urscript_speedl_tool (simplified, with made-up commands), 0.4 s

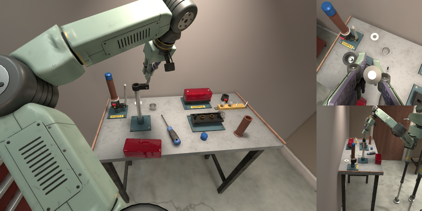R -37 232 477, -34 84 42, 85 8 53, 9. Base. Camera 1344, 0 65 76, 100 0 0

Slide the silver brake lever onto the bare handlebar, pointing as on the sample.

speedl(in_tool([-0.070, 0.010, 0.111, 0.00, 0.00, 0.00]), a=5)
rq_move(240)
set_base([0.000, 0.000, 0.000])
